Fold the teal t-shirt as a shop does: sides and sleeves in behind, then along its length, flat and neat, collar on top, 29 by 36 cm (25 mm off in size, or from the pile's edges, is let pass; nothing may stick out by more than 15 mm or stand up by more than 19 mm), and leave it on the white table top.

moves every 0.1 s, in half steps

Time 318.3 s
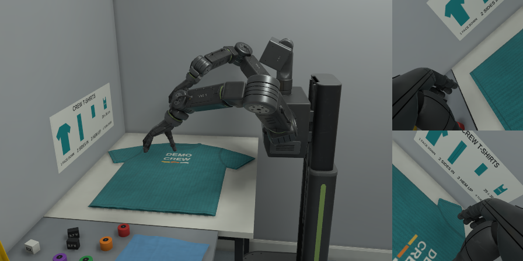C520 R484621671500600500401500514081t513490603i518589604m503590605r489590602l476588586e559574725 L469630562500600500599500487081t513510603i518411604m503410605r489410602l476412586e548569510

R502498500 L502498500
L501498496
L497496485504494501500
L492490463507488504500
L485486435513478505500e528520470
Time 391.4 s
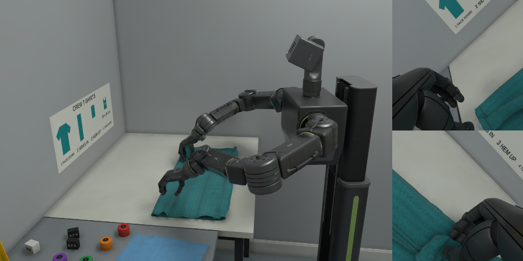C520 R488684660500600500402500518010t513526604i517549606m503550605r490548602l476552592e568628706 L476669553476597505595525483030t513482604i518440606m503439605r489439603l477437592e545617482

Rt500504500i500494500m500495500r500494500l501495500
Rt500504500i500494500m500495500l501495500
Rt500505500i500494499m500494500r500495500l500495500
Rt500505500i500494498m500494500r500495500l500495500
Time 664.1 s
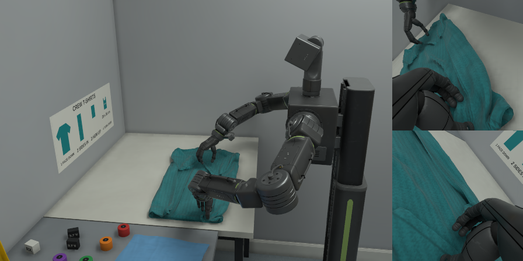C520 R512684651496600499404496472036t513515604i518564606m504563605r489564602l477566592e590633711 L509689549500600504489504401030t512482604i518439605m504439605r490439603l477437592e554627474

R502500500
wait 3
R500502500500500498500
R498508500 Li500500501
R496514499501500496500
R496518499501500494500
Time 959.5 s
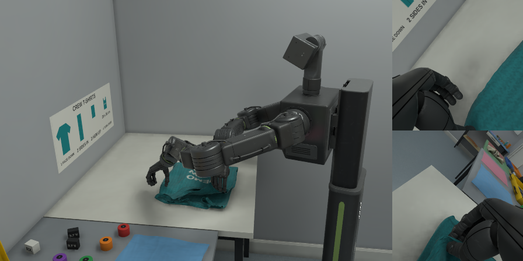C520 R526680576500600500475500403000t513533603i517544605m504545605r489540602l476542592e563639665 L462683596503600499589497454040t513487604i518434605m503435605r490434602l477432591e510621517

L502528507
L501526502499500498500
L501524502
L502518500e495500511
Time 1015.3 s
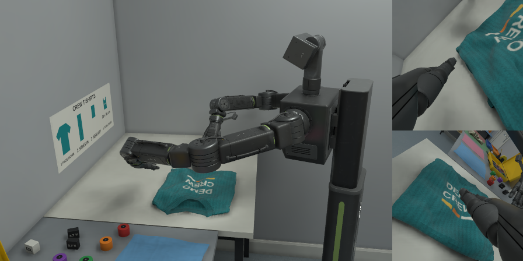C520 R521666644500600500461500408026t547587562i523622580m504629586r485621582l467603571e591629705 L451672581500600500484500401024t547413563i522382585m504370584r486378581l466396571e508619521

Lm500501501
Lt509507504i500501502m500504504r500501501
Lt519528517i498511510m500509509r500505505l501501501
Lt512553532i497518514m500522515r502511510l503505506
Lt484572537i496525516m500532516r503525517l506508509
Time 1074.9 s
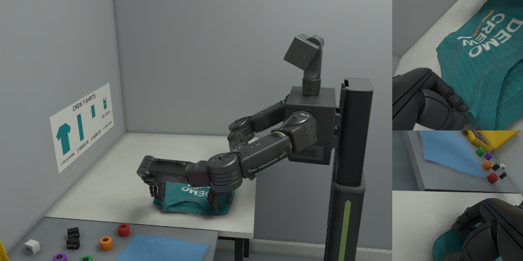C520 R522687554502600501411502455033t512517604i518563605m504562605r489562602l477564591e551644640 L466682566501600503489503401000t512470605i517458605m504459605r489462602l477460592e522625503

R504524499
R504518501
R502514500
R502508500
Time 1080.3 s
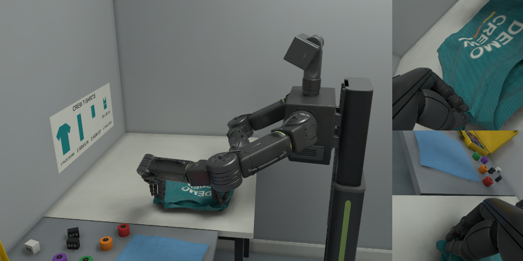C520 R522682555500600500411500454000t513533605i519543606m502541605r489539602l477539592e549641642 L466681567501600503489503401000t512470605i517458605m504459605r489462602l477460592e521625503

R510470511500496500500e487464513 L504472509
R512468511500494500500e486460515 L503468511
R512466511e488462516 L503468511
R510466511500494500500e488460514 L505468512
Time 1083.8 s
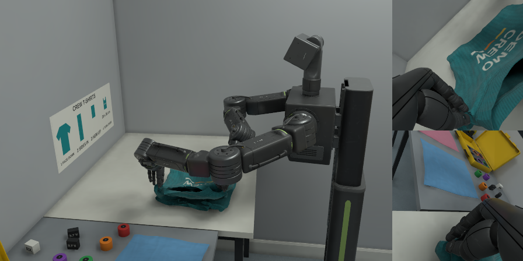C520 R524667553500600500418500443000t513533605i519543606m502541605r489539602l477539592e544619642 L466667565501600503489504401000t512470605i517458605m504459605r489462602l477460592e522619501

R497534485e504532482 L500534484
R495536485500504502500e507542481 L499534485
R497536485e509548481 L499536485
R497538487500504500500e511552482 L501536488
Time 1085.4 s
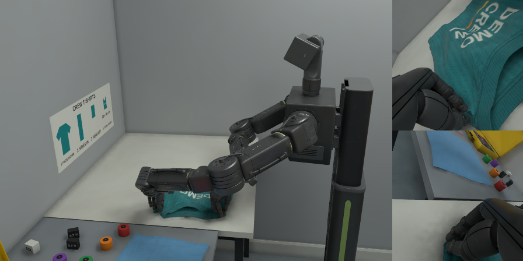C520 R521689548500600500414500450000t513533605i519543606m502541605r489539602l477539592e551645635 L465689560501600503489504401000t512470605i517458605m504459605r489462602l477460592e523628503

hold
hold
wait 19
Rt501514495i498490496m501498499r500501500l499502501 Lt502484494i500508497m500502499r500498501l499498500
R502502499t500503498i499501499m501507500r499509501l498509501 L500500498t501494497i501498500m499494500r499490501l498490501
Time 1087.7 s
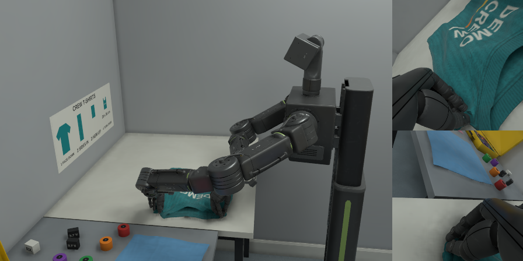C520 R521690548500600500413500450000t513533605i519543606m502541605r489539602l477540592e552645635 L465690560501600503489503401000t512470605i517458605m504459605r489462602l477460592e522628503

Rt500490500i500513500m501517501r499517501l498518501 L501500496t501506499i500487500m499485501r500482501l499482501
Rt500485500i498514500m500519501r500520500l500518500 L499502494t500510499i500484500m500487500l500481500
R502500499t500483500i499517499m500515500 L499500494498500501500t500513500i499484499m500486500r501491499l501488499
Rt500486500i499509500m500510500l501506499 Lt500508501i500491500m501488500r501493499l501494499
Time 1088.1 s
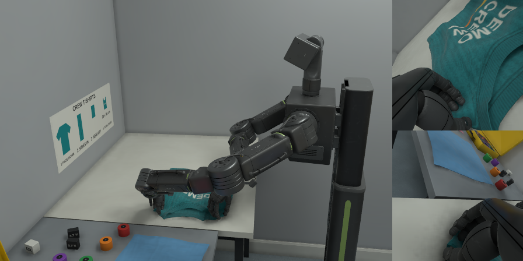C520 R521691548500600501413500450023t513521605i518556606m503558605r489558603l476558593e552645635 L465691559501600503489503401020t512478604i518444605m503446605r489445603l476441592e523628503

R502500499t500494500m501507500l501505499 L501500496t500503500i500497500m500490500
Rt500499500r501501500 L501500496m500493500
Rt500503500 L499500494t500499500
R500500500m500501500 Lm500498501
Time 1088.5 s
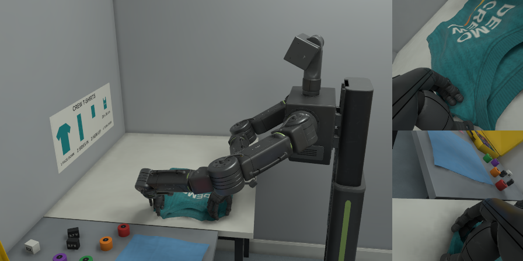C520 R521691547500600501413500450034t513516604i518561606m504564605r490561602l477563592e552645635 L464691558500600502489502401030t513481604i518440605m503437604r490440602l477439592e523628502

R500500498 L499500494m500500501
Rm500499500 Li500501500m500501501
L501500496m500502501
Rm500499501 Lm500502501
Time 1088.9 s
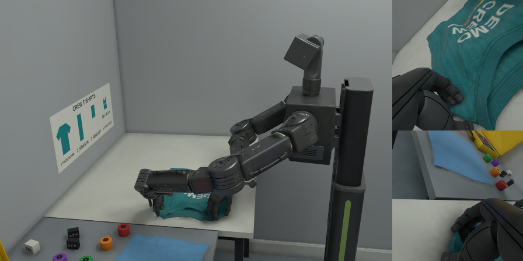C520 R521691547500600500413500450031t513518604i518561606m504563605r490561602l477563592e552645634 L464691557500600503489503401029t513480604i518441605m504437605r490440602l477439592e523628502

Rm500499501 Lm500503501
Rm499499501
Rm499498500 Lm500503500
hold
Lm500502500
Lm500502500
hold
Rm501500501
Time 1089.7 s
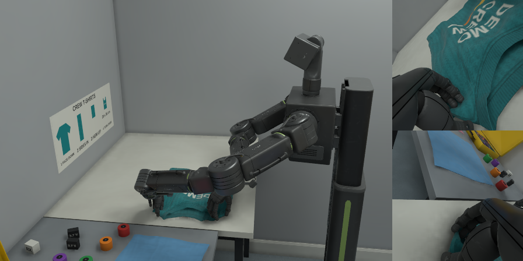C520 R521691547500600500413500450030t513518604i518561606m503560605r490561602l477563592e552645634 L464691557500600503489503401027t513480604i518441605m504441605r490440602l477439592e523628502

R502496500 L502496500
R501492502 L502492500
R503484503 L502484500498500500500
R503476503500498500500 L502476500
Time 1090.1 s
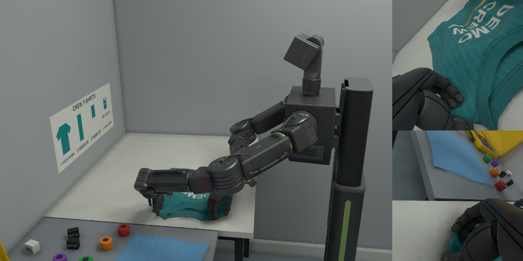C520 R521689547500600500413500450030t513518604i518561606m504561606r490561602l477563592e552645634 L464689557500600502489502401026t513480604i518441605m504442606r490440602l477439592e523628502

R505468503500496500500m500500499 L500468500
R505462503 L500462500498500501500m500499500
R503460503500496500500 L500458500
R503460503500496500500 L500458500
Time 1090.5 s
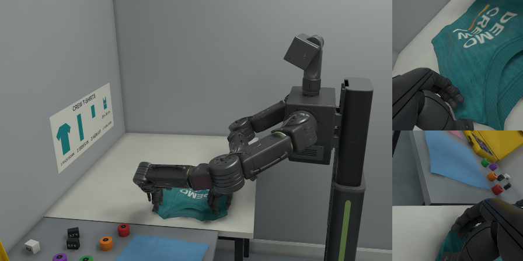C520 R522684547500600500414501448030t513518604i518561606m504560605r490561602l477563592e551643635 L463684557500600501489501401027t513480604i518441605m504441606r490440602l477439592e523626501

R503462503500496502500 L500460500498500500500e496478499
R505464503500496502500 L500464500
R505472503e490478506 L500470500
R503478503e489472503 L502476500
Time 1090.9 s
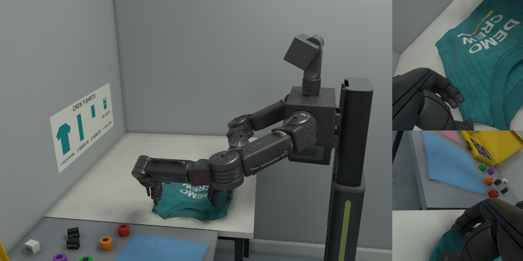C520 R522679548500600500415500447030t513518604i518561606m504560605r490561602l477563592e549640636 L463679556500600500489500401027t513480604i518441605m504441606r490440602l477439592e523622501

R501486502500498500500
R502492500
hold
hold
hold
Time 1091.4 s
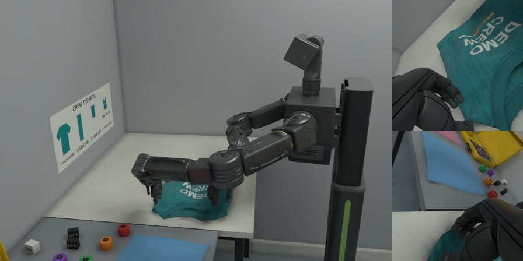C520 R522677548500600500416500446030t513518604i518561606m504560605r490561602l477563592e548637636 L463677556500600500489500401027t513480604i518441605m504441606r490440602l477439592e523622500

R506496510500498500500 L500494500
R508494518500494500500 L496492499500498500500
R511490529500488500500 L493486496500496500500
R515488541500482500500 L489482495
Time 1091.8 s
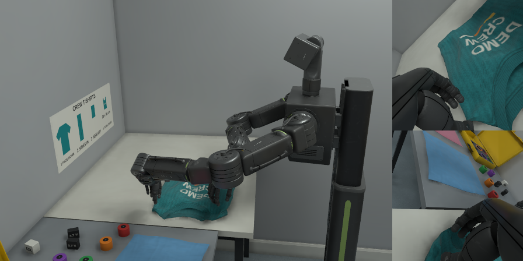C520 R522677550500600500417500444030t513518604i518561606m504560605r490561602l477563592e548637639 L462677556500600501490501401027t513480604i518441605m504441606r490440602l477439592e522621501

R518486552500476500500 L485478494500494502500
R522484563500472500500 L481474493500494502500
R523480567500470500500 L481470493500492502500
R524480570500468500500 L480470491
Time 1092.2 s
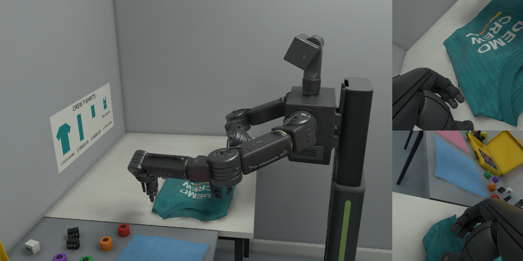C520 R525675559499600500426500432030t513518604i518561606m504560605r490561602l477563592e548636650 L459673555500600500493500400027t513480604i518441605m504441606r490440602l477439592e522620501

R524480570500468498500e511480583 L480470491500494500500
R524482570500468498500e513476581 L480472491500494500500
R522482563500472498500 L481472493500492500500
R519484556500474500500 L485476494
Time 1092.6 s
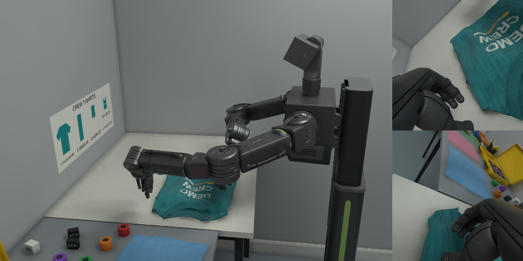C520 R528672570500600500439500421030t513518604i518561606m504560605r490561602l477563592e550633663 L456669553500600501496501400027t513480604i518441605m504441606r490440602l477439592e521619503

R516486545500480500500 L489480495
R512490534500484500500 L491486496498496500500
R509494523 L495490497
L498494500
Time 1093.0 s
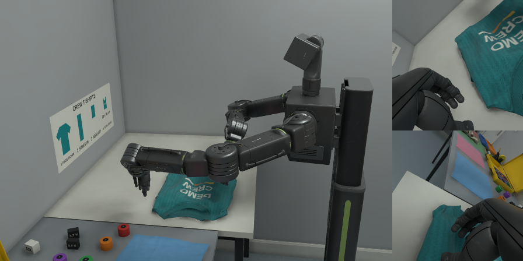C520 R530670576499600500447500415030t513518604i518561606m504560605r490561602l477563592e552632670 L454666552500600500499500400027t513480604i518441605m504441606r490440602l477439592e520618504

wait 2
R502498500
hold
R500498498
R498500483498500501500
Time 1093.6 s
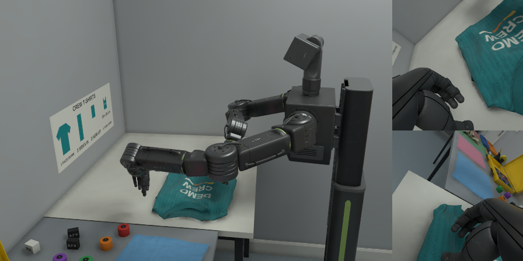C520 R530670576500600500448500415030t513518604i518561606m504560605r490561602l477563592e552631671 L453666552500600500499500400027t513480604i518441605m504441606r490440602l477439592e520618504

R492500465
R485504441493500502500
R478508421492500506500
R473514405488500507500
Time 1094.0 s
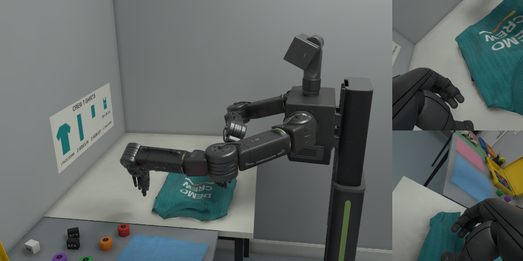C520 R528670570499600498448498415030t513518604i518561606m504560605r490561602l477563592e550633664 L453666552500600500499500400027t513480604i518441605m504441606r490440602l477439592e520618504

R471522396487500509500
R474530401485500511500
R477536414485500511500
R485544435483500510500
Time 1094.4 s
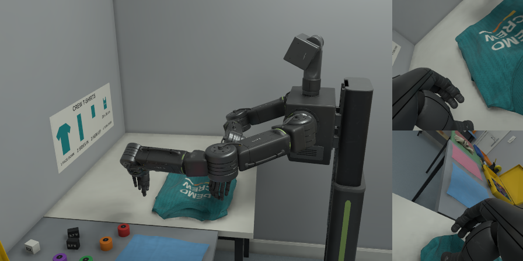C520 R523675552495599491448489415030t513518604i518561606m504560605r490561602l477563592e549638651 L453666552500600500499500400027t513480604i518441605m504441606r490440602l477439592e520618504

R491550453485500511500
R494556472487500509500
R497556485e526556486
R501554494e525550490
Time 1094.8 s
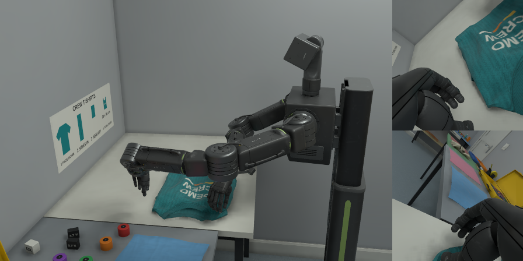C520 R522683546490598484449481416030t513518604i518561606m504560605r490561602l477563592e552645647 L453666552500600500499500400027t513480604i518441605m504441606r490440602l477439592e520618504

R502546499
R502532500
hold
hold
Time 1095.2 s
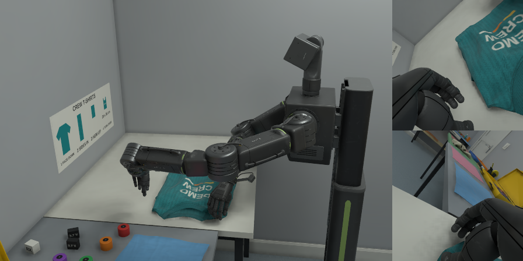C520 R522689545490598483449480416030t513518604i518561606m504560605r490561602l477563592e554650646 L453666552500600500499500400027t513480604i518441605m504441606r490440602l477439592e520618504

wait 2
R504500501
R507500498
R509500496
R512498493
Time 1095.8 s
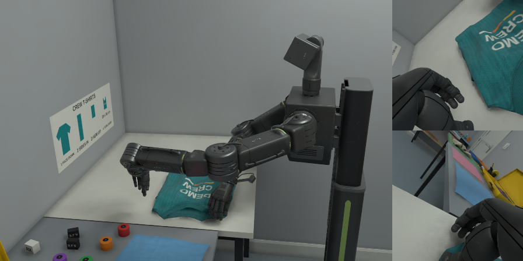C520 R522690545490598483449480416030t512518604i518561606m504560605r490561602l477563592e554651646 L453666552500600500499500400027t513480604i518441605m504441606r490440602l477439592e520618504

R514498491
R514498491t500499500
R512500493
R510500494
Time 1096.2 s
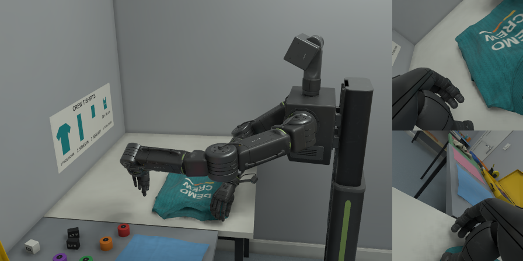C520 R524690544490598483449480416030t512518604i518561606m504560605r490561602l477563592e555651645 L453666552500600500499500400027t513480604i518441605m504441606r490440602l477439592e520618504

hold
hold
Rt501500500
hold
Rt502500501
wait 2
R504490501
